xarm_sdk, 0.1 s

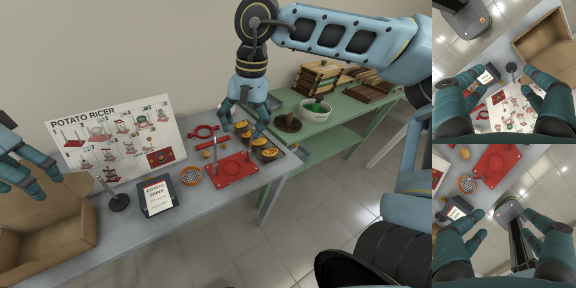R 418 -219 342, 0 0 -100, -63 -78 0, 57, tips 19 -37 131, 19 37 131, -19 37 131, -19 -37 131. L 417 220 342, 0 0 -100, 54 84 0, 58, tips 19 37 131, 19 -37 131, -19 -37 131, -19 37 131. Base. Head -22 44. Camera 129 -29 607, 67 -27 -70, -37 -93 0
right.set_servo_cartesian([418.2, -218.9, 341.5, -180.0, 0.1, -39.2])
right.set_gripper_position(436)
right.move_thumb(18.6, -36.7, 130.8)
right.move_index(18.6, 36.8, 131.1)
right.move_middle(-18.6, 36.8, 131.1)
right.move_ring(-18.6, -36.8, 131.1)
left.set_servo_cartesian([416.8, 220.3, 342.1, -180.0, 0.0, 147.4])
left.set_gripper_position(438)
left.move_thumb(18.6, 37.0, 131.0)
left.move_index(18.6, -36.7, 131.2)
left.move_middle(-18.6, -36.7, 131.2)
left.move_ring(-18.6, 36.7, 131.2)
base.move(0.0, 0.0, 0.0)
head.move(-22.0, 44.0)

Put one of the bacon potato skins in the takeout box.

right.set_servo_cartesian([418.1, -219.5, 341.5, -179.9, 0.1, -39.2])
right.set_gripper_position(440)
right.move_thumb(18.6, -36.9, 130.8)
right.move_index(18.6, 37.2, 131.1)
right.move_middle(-18.6, 37.2, 131.1)
right.move_ring(-18.6, -37.1, 131.1)
left.set_servo_cartesian([416.7, 219.8, 342.3, -180.1, -0.1, 147.4])
left.set_gripper_position(440)
left.move_thumb(18.6, 37.4, 130.6)
left.move_index(18.6, -37.1, 131.4)
left.move_middle(-18.6, -37.1, 131.4)
left.move_ring(-18.6, 37.1, 131.4)
base.move(24.2, -1.6, -5.3)
